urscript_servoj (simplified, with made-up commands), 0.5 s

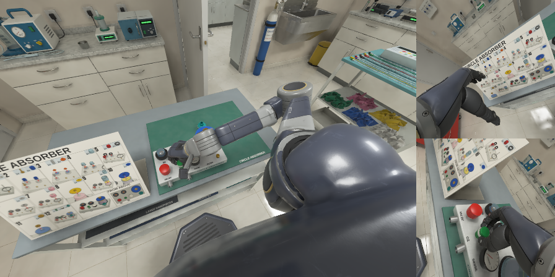R joints 48 80 -113 125 35 -53 59, 382 -67 90, 2 2 -100, 81 59 3, 20, tips 15 29 124, 24 65 125, 6 64 125, -10 43 56, -22 42 51. L joints -91 -67 146 124 83 -114 16, 319 370 309, 0 0 -100, -100 0 0, 96, tips 15 12 123, 21 -106 124, 4 -106 125, -13 -107 122, -28 -104 102. Torso joints 555. Base. Head -30 54. Camera 96 -36 627, 51 -30 -81, -50 -86 0
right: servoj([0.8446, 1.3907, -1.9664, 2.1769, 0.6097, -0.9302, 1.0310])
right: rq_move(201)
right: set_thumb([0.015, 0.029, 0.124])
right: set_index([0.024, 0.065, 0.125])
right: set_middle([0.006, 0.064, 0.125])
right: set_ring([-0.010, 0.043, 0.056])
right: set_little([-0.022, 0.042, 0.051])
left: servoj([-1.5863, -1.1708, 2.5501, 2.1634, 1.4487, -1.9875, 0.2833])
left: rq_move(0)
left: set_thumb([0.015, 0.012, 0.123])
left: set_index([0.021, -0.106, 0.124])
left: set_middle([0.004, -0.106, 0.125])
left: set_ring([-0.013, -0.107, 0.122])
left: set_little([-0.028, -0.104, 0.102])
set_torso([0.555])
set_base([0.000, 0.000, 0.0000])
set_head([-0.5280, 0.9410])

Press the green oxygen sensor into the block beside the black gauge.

right: servoj([0.8474, 1.3773, -1.9786, 2.1717, 0.5906, -0.9275, 1.0321])
right: rq_move(242)
right: set_thumb([0.018, 0.062, 0.110])
right: set_index([0.021, 0.047, 0.119])
right: set_middle([0.006, 0.048, 0.118])
right: set_ring([-0.010, 0.043, 0.057])
right: set_little([-0.021, 0.041, 0.052])
set_base([0.000, 0.000, -0.0001])
